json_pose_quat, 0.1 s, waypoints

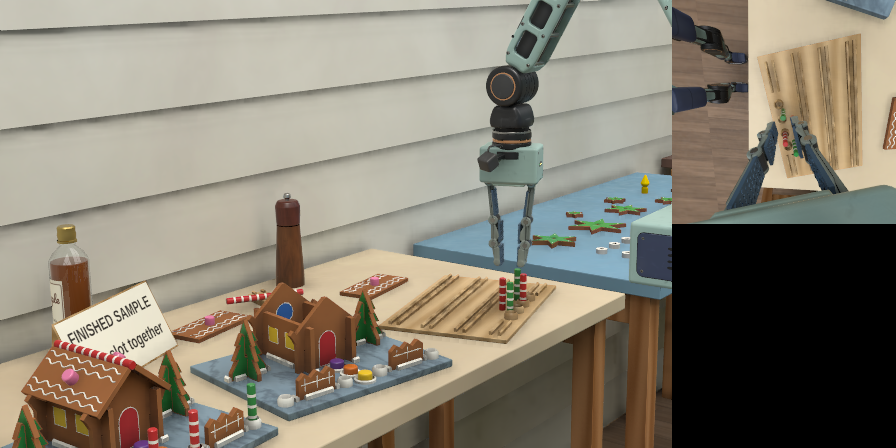R 425 -116 116, 0 0 -100, 95 30 0, 26. Base. Camera -417 1389 549, 61 -76 -22, -78 -62 -3
{"arm": {"position": [0.425, -0.116, 0.116], "rotation": [0.003, 0.593, 0.805, 0.000], "gripper": 0.026}, "base": [0.000, 0.000, 0.000]}

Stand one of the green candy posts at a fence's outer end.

{"arm": {"position": [0.424, -0.114, 0.092], "rotation": [0.002, 0.593, 0.805, 0.000]}}
